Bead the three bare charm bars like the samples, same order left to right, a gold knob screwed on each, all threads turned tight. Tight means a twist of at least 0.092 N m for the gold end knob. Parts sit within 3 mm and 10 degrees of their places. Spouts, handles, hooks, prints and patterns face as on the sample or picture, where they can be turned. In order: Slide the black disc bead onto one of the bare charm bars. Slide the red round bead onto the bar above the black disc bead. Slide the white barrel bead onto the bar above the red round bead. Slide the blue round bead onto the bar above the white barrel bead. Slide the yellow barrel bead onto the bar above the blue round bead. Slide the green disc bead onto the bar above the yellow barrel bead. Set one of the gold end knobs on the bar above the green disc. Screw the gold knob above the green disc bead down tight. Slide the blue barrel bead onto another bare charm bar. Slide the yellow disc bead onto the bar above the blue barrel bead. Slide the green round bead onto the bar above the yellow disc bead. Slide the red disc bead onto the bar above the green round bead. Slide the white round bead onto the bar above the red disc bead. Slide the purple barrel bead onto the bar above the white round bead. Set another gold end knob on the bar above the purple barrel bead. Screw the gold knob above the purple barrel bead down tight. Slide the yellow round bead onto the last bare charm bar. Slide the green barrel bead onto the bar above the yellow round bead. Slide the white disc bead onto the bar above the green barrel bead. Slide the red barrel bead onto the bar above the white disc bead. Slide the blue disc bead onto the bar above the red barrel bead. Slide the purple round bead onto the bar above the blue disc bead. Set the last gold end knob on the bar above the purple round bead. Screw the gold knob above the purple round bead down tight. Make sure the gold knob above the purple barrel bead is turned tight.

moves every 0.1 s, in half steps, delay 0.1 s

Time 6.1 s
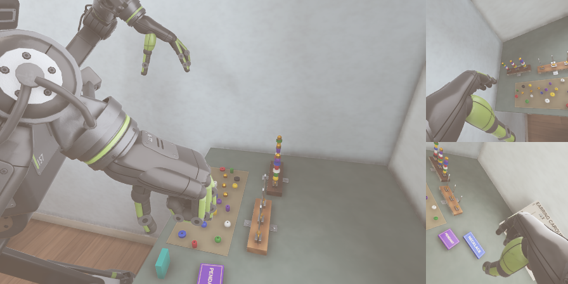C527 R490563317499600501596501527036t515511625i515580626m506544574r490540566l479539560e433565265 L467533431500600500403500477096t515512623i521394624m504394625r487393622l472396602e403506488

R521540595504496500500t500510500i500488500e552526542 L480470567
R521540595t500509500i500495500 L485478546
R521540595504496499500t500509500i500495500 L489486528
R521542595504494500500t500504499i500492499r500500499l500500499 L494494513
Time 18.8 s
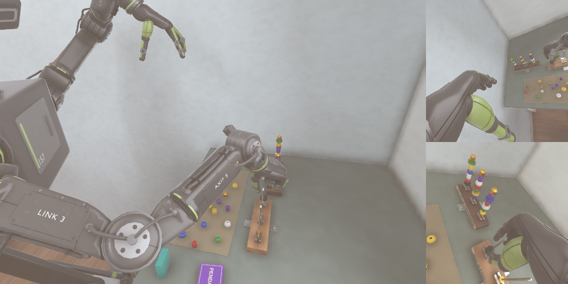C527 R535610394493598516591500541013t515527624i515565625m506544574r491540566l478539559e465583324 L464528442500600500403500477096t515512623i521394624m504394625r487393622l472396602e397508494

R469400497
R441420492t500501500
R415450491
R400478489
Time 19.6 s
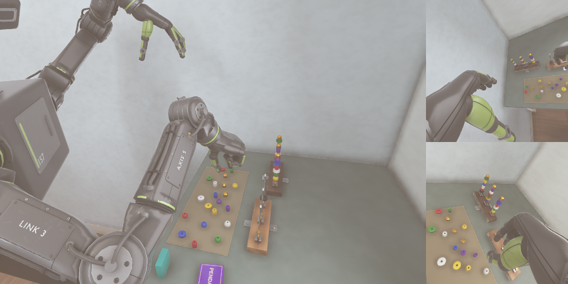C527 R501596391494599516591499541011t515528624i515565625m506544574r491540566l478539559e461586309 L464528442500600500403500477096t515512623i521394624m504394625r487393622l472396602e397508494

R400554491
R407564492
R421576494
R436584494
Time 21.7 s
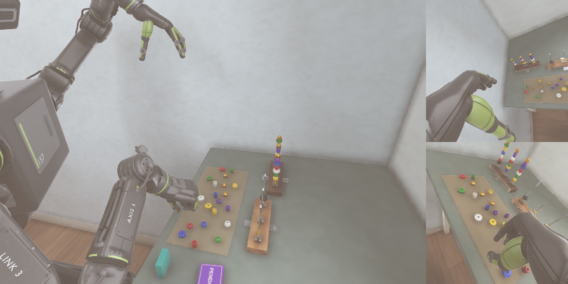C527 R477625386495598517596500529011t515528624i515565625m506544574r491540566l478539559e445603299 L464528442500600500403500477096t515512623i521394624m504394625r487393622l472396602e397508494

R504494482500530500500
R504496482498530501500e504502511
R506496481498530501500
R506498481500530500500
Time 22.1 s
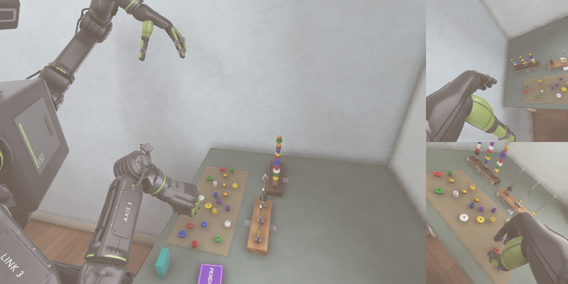C527 R478624381498599517600501506011t515528624i515565625m506544574r491540566l478539559e445604301 L464528442500600500403500477096t515512623i521394624m504394625r487393622l472396602e397508494

R504502482500526500500
R504506483500520500500
hold
hold
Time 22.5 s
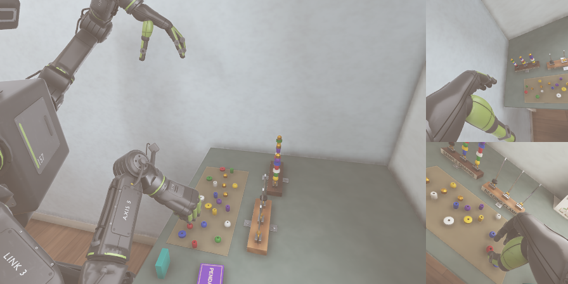C527 R480625378501598518599501489011t515528624i515565625m506544574r491540566l478539559e444606302 L464528442500600500403500477096t515512623i521394624m504394625r487393622l472396602e397508494

R499498498
hold
R497500499
R498514501
R498528501
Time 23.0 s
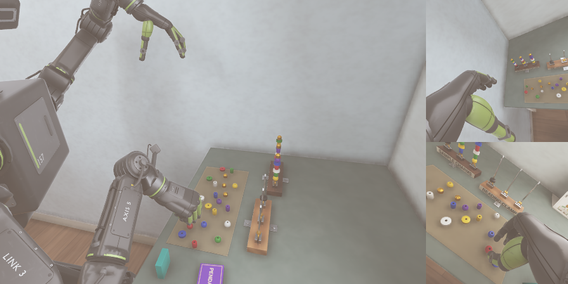C527 R480626378501598517599501489011t515528624i515565625m506544574r491540566l478539559e443606301 L464528442500600500403500477096t515512623i521394624m504394625r487393622l472396602e397508494

R498532501
R498528501t500504500i501496500
R499520498
R499510498t500504500
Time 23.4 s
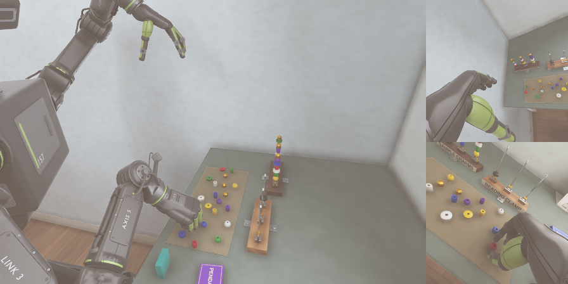C527 R480633378501598517599501489007t515531624i516562625m506544574r491540566l478539559e441608300 L464528442500600500403500477096t515512623i521394624m504394625r487393622l472396602e397508494

Rt500504500i500496500
Rt500501500i500498500
Rt500502499i500497499m500500498r499500498l501500499
Rt500504499i501495499m500500497l501501498
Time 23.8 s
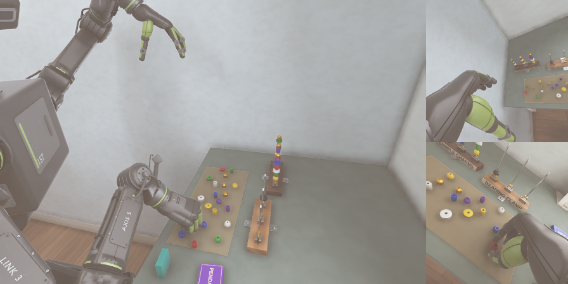C527 R480633378501598517599501489006t515532624i516561625m507544574r490540566l479539559e441608300 L464528442500600500403500477096t515512623i521394624m504394625r487393622l472396602e397508494

Rt500505499i500496499m500500497r500500497
Rm500500497l500500498
R498494501
R503470501500498500500r500501498l500500499
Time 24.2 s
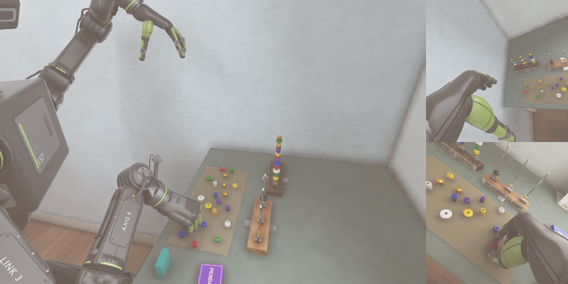C527 R480633378501598517599501489005t515532624i515561625m507544570r490540563l479539557e441608300 L464528442500600500403500477096t515512623i521394624m504394625r487393622l472396602e397508494

R510440503499494498500e530476510
R529422508500488500500e544462513
R550416513500484500500
R565420520500480500500
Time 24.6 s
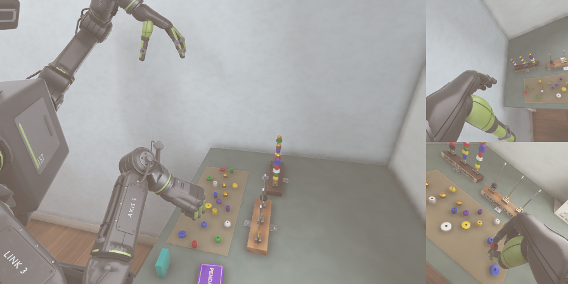C527 R487618380500599517600500497005t515532624i515561625m507544570r490541561l479540556e449601303 L464528442500600500403500477096t515512623i521394624m504394625r487393622l472396602e397508494

R572428522500476500500
R579436523500474500500
R584442524500474500500
R586448525502474499500
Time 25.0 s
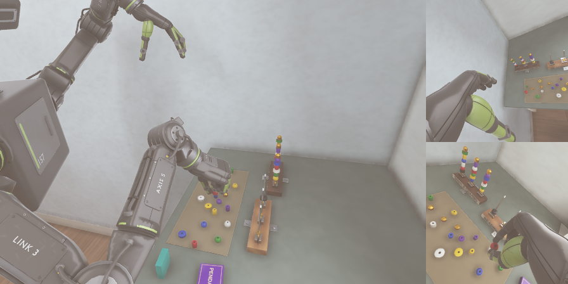C527 R504604385496599516599501516005t515532624i515561625m507544570r490541561l479540556e458592309 L464528442500600500403500477096t515512623i521394624m504394625r487393622l472396602e397508494

R588452524501474497500
R591460526501476497500
R592466527499480498500
R582476525499484498500
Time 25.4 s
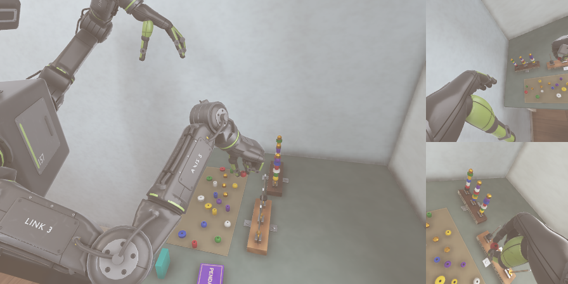C527 R524595391493598516594501534005t515532624i515561625m507544570r490541561l479540556e465582319 L464528442500600500403500477096t515512623i521394624m504394625r487393622l472396602e397508494

R567486520501488497500
R545494511501494497500
R523498504
hold
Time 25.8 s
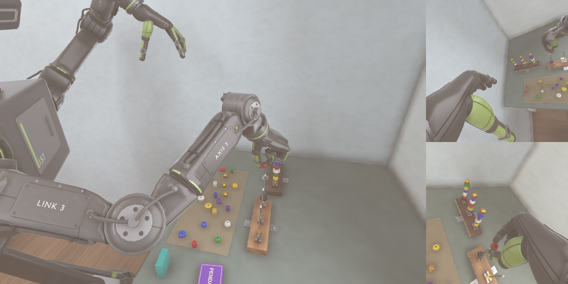C527 R535593394492598516592501540005t515532624i515561625m507544569r490541561l479540556e467577326 L464528442500600500403500477096t515512623i521394624m504394625r487393622l472396602e397508494

R500500500500500500500
hold
hold
R500510500
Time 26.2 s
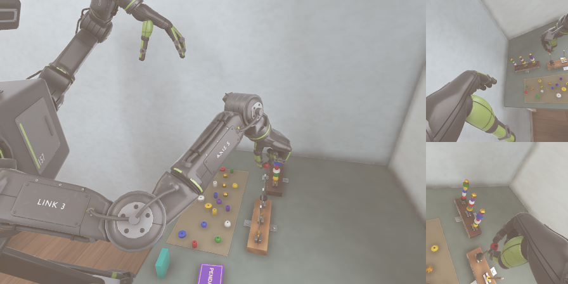C527 R535594394492598516592501540005t515532624i515561625m507544569r490541561l479540556e467576327 L464528442500600500403500477096t515512623i521394624m504394625r487393622l472396602e397508494

R500520500
R498522501
R497518499
R497516499
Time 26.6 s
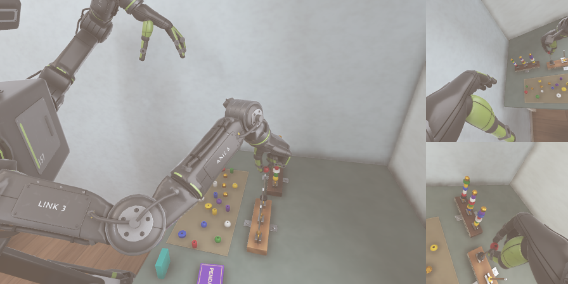C527 R535598394492598516592501540005t515532624i515561625m507544569r490541561l479540556e467579326 L464528442500600500403500477096t515512623i521394624m504394625r487393622l472396602e397508494

R497518499
R497534499
R499552498e491520493
R499568498
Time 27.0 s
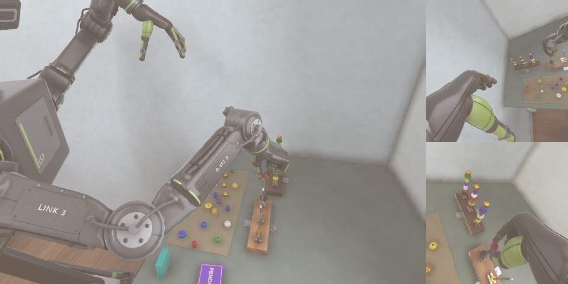C527 R535606394492598516592501540005t515532624i515561625m507544569r490541561l479540556e465582325 L464528442500600500403500477096t515512623i521394624m504394625r487393622l472396602e397508494

R497576499
R497560499
R498534501t499503499
R498512501t500501500i500499500
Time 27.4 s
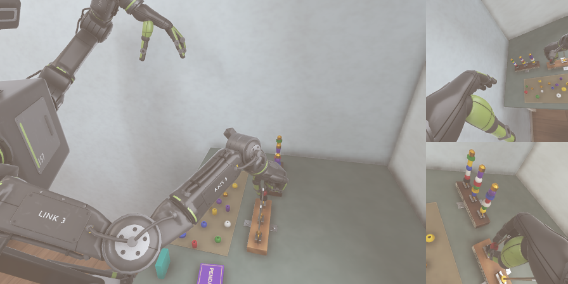C527 R535619394492598516592501539005t515532624i515561625m507544569r490541561l479540556e463588325 L464528442500600500403500477096t515512623i521394624m504394625r487393622l472396602e397508494

Rt500499500i500501500
Rt501497500i500503500
Rt501496500i500504500
Rt500497500
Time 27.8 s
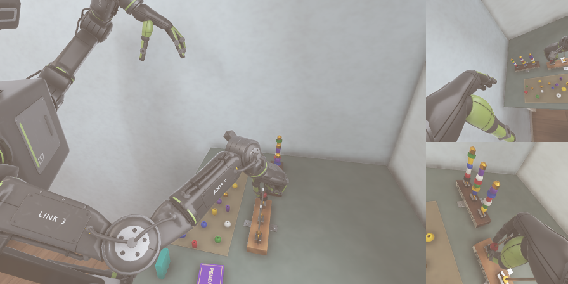C527 R535619394492598516592501539010t515529625i516563626m507544569r490541561l479540556e463588325 L464528442500600500403500477096t515512623i521394624m504394625r487393622l472396602e397508494

Rt500499500m500500502r500500502l500500502
hold
Rm500500502r500500502
Rm500500502r500500502l500500501
hold
Rm500500502r500500502l501500501
Rr500499501
R497494499
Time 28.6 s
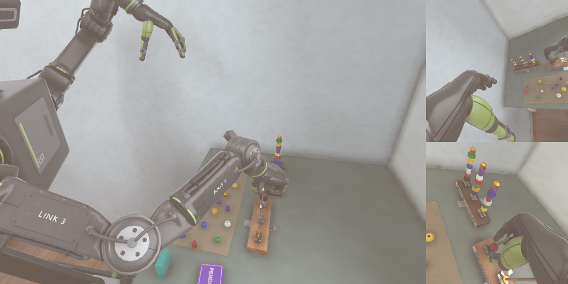C527 R535619394492598516592501539012t515528625i515566626m507544573r490541566l479540559e463588325 L464528442500600500403500477096t515512623i521394624m504394625r487393622l472396602e397508494

R497470499l500499501
R499440498t500502499i500498499
R497414499t500502500i500498500
R491410505
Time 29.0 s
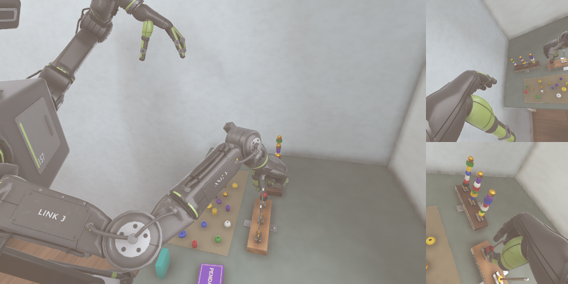C527 R535609394492598516592501539009t516530624i515564625m507544574r490540566l479539560e465584325 L464528442500600500403500477096t515512623i521394624m504394625r487393622l472396602e397508494

R466448528
R438496551
R426528560
R426538560e488532513
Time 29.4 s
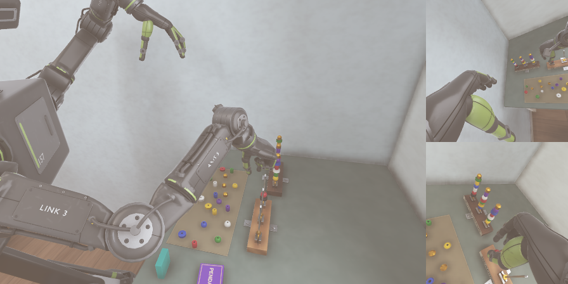C527 R525605403493598516592501539009t516530625i515564626m507544574r490540566l479539560e464585328 L464528442500600500403500477096t515512623i521394624m504394625r487393622l472396602e397508494

R426546558
R429546557
R431548556
R432550553
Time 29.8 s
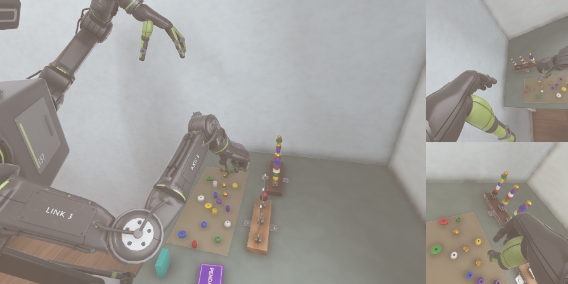C527 R509615416493599516592501539009t516530625i515564626m507544574r490540566l479539560e461593332 L464528442500600500403500477096t515512623i521394624m504394625r487393622l472396602e397508494

R442546545500498500500
R455538534
R472526521
R485514510
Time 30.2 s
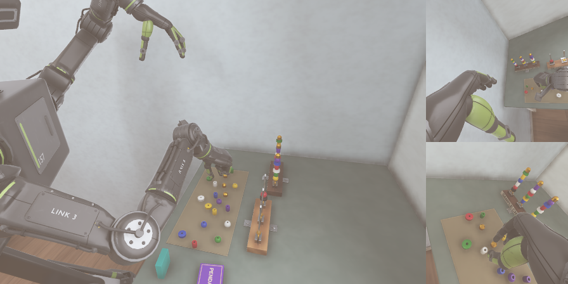C527 R500624424492599515592501540009t516530625i515564626m507544574r490540566l479539560e457598337 L464528442500600500403500477096t515512623i521394624m504394625r487393622l472396602e397508494

R493504503
hold
R499498498
hold
R499500498
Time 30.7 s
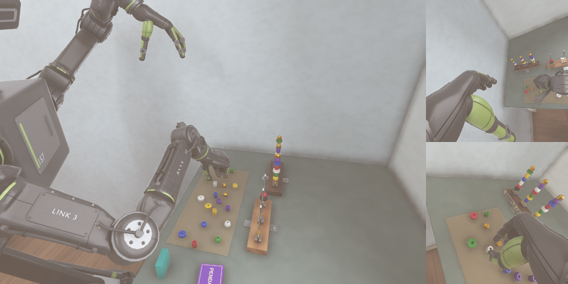C527 R499625425492599515592501540009t516530625i515564626m507544574r490540566l479539560e457599337 L464528442500600500403500477096t515512623i521394624m504394625r487393622l472396602e397508494

R499512496
R499528496
R499532498
R499526498t499505500i500494500
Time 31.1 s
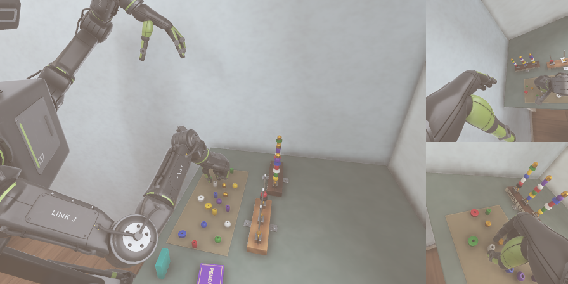C527 R499630425492599515592501540009t516530625i515564626m507544574r490540566l479539560e456601337 L464528442500600500403500477096t515512623i521394624m504394625r487393622l472396602e397508494

R499518498
R499510498t500505500i501493500
Rt500501500
Rt501504498i501495498m500500499r500500499l500501499
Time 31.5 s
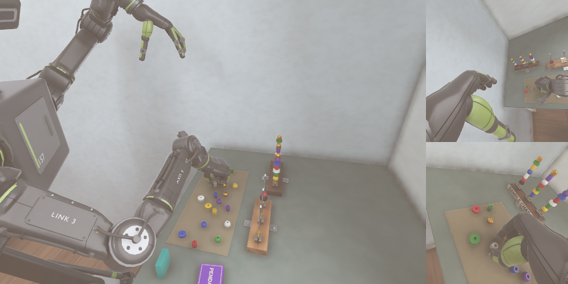C527 R499633425492599515592501540003t515533625i516559627m507544574r490540566l479539560e455602337 L464528442500600500403500477096t515512623i521394624m504394625r487393622l472396602e397508494

Rm500500498r500501498l500501498
Rt501507498i501494498m500500497l501500497
Rt500506499m500500497r500500498l500500497
hold
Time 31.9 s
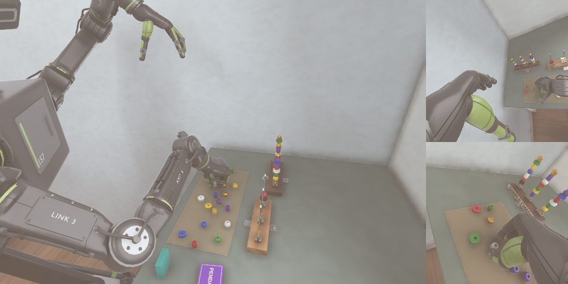C527 R499633425492599515592501540002t515534624i516558626m507544571r490541563l479539557e455602337 L464528442500600500403500477096t515512623i521394624m504394625r487393622l472396602e397508494

R499492496r500500498
R502466495
R509438490e520472497
R522418479e526460490
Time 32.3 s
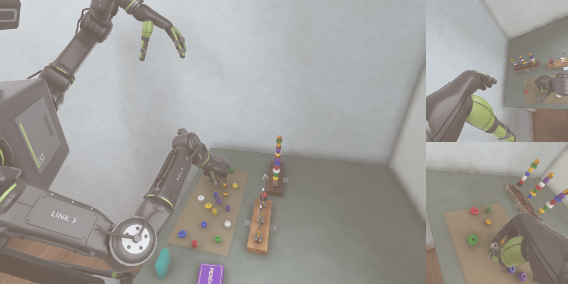C527 R500626424493599515592501540002t515534625i516558626m507544570r490540562l478539556e457599336 L464528442500600500403500477096t515512623i521394624m504394625r487393622l472396602e397508494

R536412465e529454485
R550416456
R559424448
R564432444t502506499i500495499m500500499
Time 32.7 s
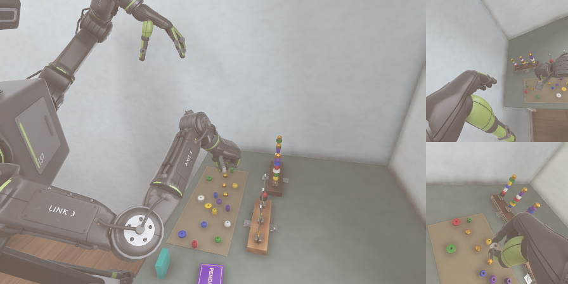C527 R510609415492599515592501540002t515534625i516558626m507544570r490540562l478539556e463589333 L464528442500600500403500477096t515512623i521394624m504394625r487393622l472396602e397508494

R567438439
R568446438
R570454437
R565466441
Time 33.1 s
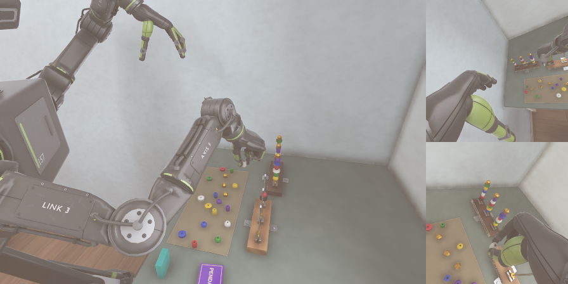C527 R526597402492598515592501540002t516534625i516558626m507544569r490540562l478539556e466581328 L464528442500600500403500477096t515512623i521394624m504394625r487393622l472396602e397508494

R556476449
R538488464
R522494479
R507498491
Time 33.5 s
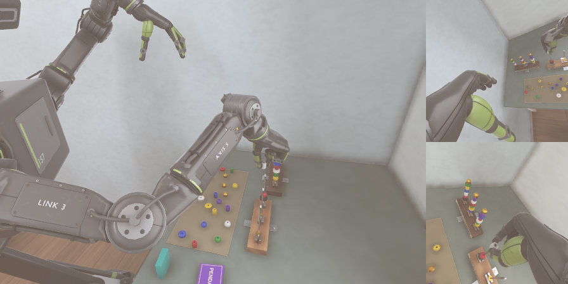C527 R535594394492598516591501540002t516534625i516558626m507544569r490540562l478539556e467577327 L464528442500600500403500477096t515512623i521394624m504394625r487393622l472396602e397508494

hold
hold
hold
hold
R497506499502502495500
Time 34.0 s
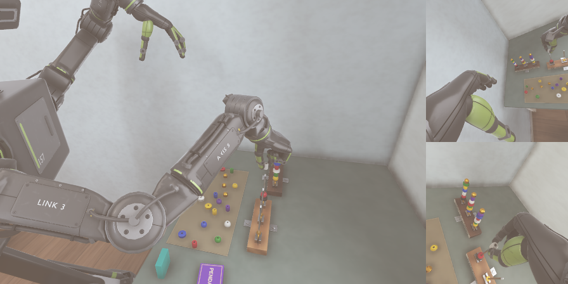C527 R535594394492598516592501540002t516534625i516558626m507544569r490540562l478539556e467577326 L464528442500600500403500477096t515512623i521394624m504394625r487393622l472396602e397508494

R497514499503502492500
R499518498
R500516500
R499516498t500505499i501493498
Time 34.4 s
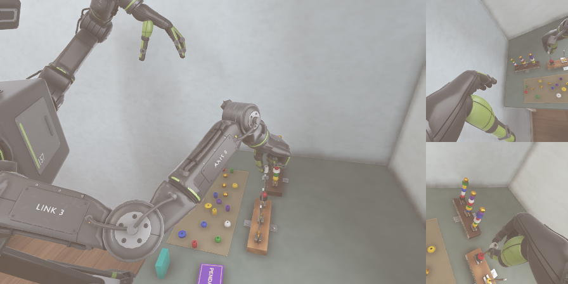C527 R535598394496598517592497539002t516534625i516558626m507544569r490540562l478539556e466580325 L464528442500600500403500477096t515512623i521394624m504394625r487393622l472396602e397508494

R497516499
R497528499
R497542499
R499556498
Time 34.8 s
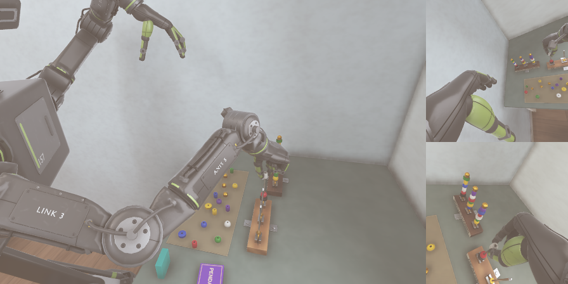C527 R535605394496598517592497539002t515534625i516558626m507544569r490540562l478539556e465584324 L464528442500600500403500477096t515512623i521394624m504394625r487393622l472396602e397508494

R499560498
R498546501
R498526501t500505499i501496499
R497510499t500502500i500499500
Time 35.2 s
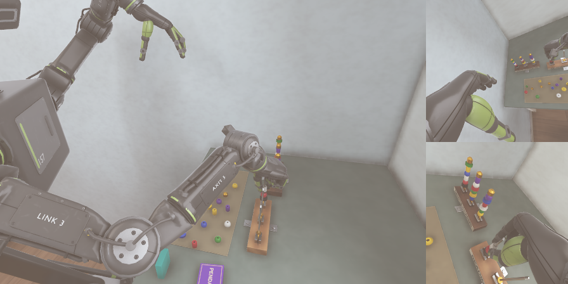C527 R536615394496598517592497539002t515534625i516558626m507544569r490540562l478539556e463588324 L464528442500600500403500477096t515512623i521394624m504394625r487393622l472396602e397508494

Rt500499500i500501500
Rt500496500i499503500
Rt500494499i499505499
Rt500495499i499506499m500500502r500500502l500500502
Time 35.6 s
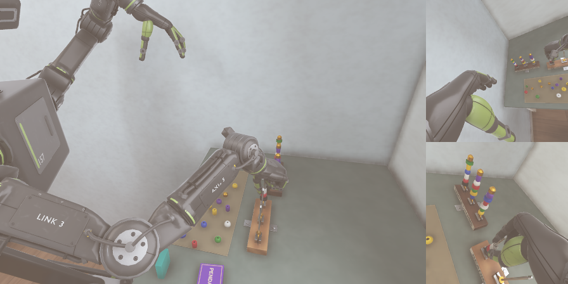C527 R535616394496598517592497539007t515530625i515561626m507544569r490540562l478539556e463589324 L464528442500600500403500477096t515512623i521394624m504394625r487393622l472396602e397508494

Rt500499499i500504499
Rt500501500i500501500m499500502
Rm499500502r500500502l501500502
Rm500500502
Rm500500502r500500502
Rm500500502
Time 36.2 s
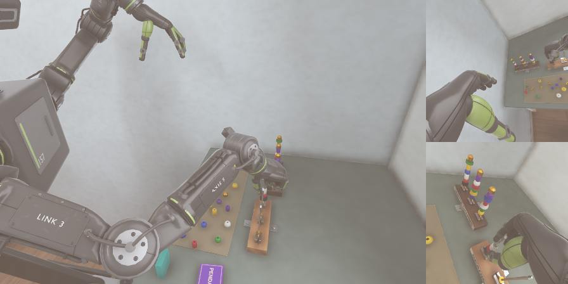C527 R535616394496598517592497539010t515529625i515564626m506544573r490540566l479539559e463589324 L464528442500600500403500477096t515512623i521394624m504394625r487393622l472396602e397508494

hold
R497492499
R497468499e507482497
R497438499t500499500i500501500e515466499
R493414498
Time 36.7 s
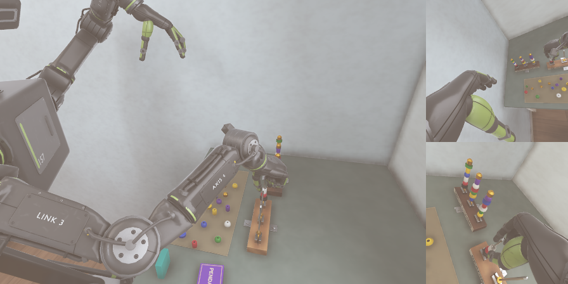C527 R535609394496598517592497539010t515529625i515564626m506544574r490540566l479539559e464585323 L464528442500600500403500477096t515512623i521394624m504394625r487393622l472396602e397508494

R483406496
R456422485
R426448474501498502500
R409480468
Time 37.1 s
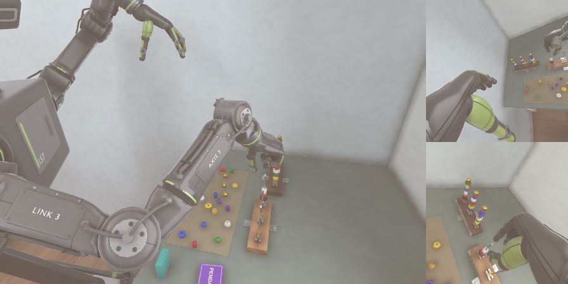C527 R527593391496598517592497540011t515529625i515565626m506544574r490540566l479539559e465581318 L464528442500600500403500477096t515512623i521394624m504394625r487393622l472396602e397508494

R402506466499500503500
R403526468
R410540470500500504500
R417556472
